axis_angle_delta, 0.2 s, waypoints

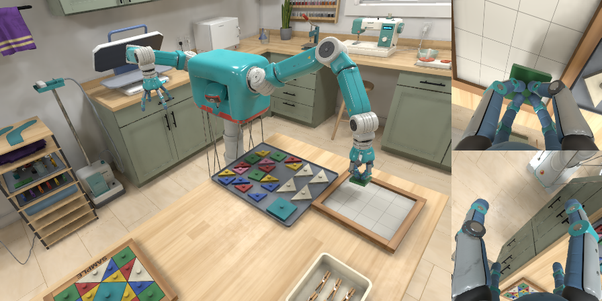R 417 -40 297, 0 0 -100, 0 100 0, 126, tips 0 -73 123, 72 0 123, 0 72 123, -72 0 123. L 77 780 89, 1 15 -99, 88 -48 -6, 10, tips 0 11 122, 12 0 122, 0 -12 122, -12 0 122. Base. Camera 922 1034 766, -53 -64 -56, -73 68 -10

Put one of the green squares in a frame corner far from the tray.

right position: 0.0 0.0 0.0
left position: -1.7 4.9 0.0; rotation: 0.98 0.20 0.00 1.6; gripper: 0.0; thumb: 0.0 -0.6 -0.3; index: -1.0 0.0 -0.5; middle: 0.0 0.9 -0.5; ring: 1.0 0.0 -0.5
base: 0.0 0.0 0.0
